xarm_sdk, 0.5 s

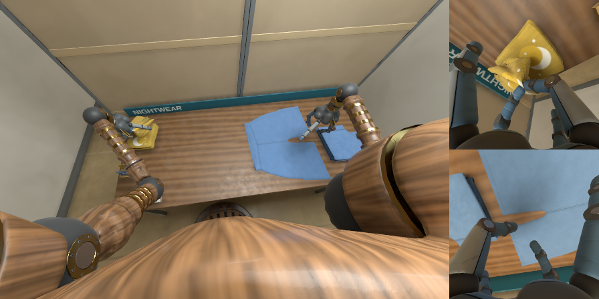R 547 -658 188, 0 0 -100, 87 49 0, 45, tips 0 -33 179, 146 0 157, 0 32 179, -146 0 158. L 726 488 178, 38 0 -92, -92 8 -38, 0, tips 0 12 174, 116 0 177, 3 -7 173, -116 0 177. Base. Camera 98 -12 969, 44 -7 -89, -16 -99 0
right.set_servo_cartesian([547.3, -657.6, 188.5, -179.8, 0.1, 119.7])
right.set_gripper_position(198)
right.move_thumb(0.0, -32.7, 179.1)
right.move_index(146.1, 0.0, 157.2)
right.move_middle(-0.1, 32.4, 178.7)
right.move_ring(-145.5, 0.0, 157.8)
left.set_servo_cartesian([725.9, 488.3, 178.3, -157.7, 1.6, -94.2])
left.set_gripper_position(0)
left.move_thumb(0.0, 12.3, 174.1)
left.move_index(115.9, 0.0, 177.3)
left.move_middle(2.6, -7.3, 172.6)
left.move_ring(-115.8, 0.0, 176.9)
base.move(0.0, 0.0, 0.0)

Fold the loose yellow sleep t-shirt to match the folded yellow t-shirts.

right.set_servo_cartesian([547.3, -657.8, 188.3, -179.8, 0.1, 119.7])
right.set_gripper_position(200)
right.move_thumb(0.0, -32.9, 179.2)
right.move_index(146.3, 0.0, 157.0)
right.move_middle(-0.1, 32.9, 178.9)
right.move_ring(-145.5, 0.0, 158.2)
left.set_servo_cartesian([720.9, 489.4, 171.1, -157.7, 1.6, -94.2])
left.move_thumb(0.0, -6.4, 161.0)
left.move_index(115.6, 0.0, 177.4)
left.move_middle(0.2, 19.2, 151.5)
left.move_ring(-116.2, 0.0, 176.8)
base.move(0.1, 0.1, 0.0)
